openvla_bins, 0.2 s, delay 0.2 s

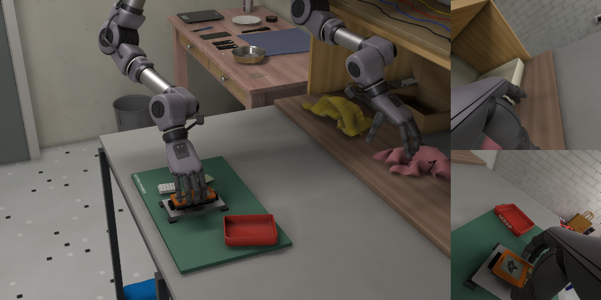R -77 105 1544, 8 86 50, 38 44 -82, 51, tips 15 14 124, 23 79 125, 5 80 125, -14 80 122, -35 80 109. L 426 -11 1578, 1 88 47, -77 -29 57, 96, tips 15 12 123, 26 -105 124, 5 -106 125, -16 -106 122, -40 -102 103. Base. Camera 890, -1 -88 -48

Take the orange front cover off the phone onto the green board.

128 128 128 128 128 128 128 128 130 128 128 127 128 128 127 128 128 127 128 129 126 128 128 128 128 128 128 128 255 128 128 128 128 128 128 128 128 128 128 128 128 128 128 128 128 128 128
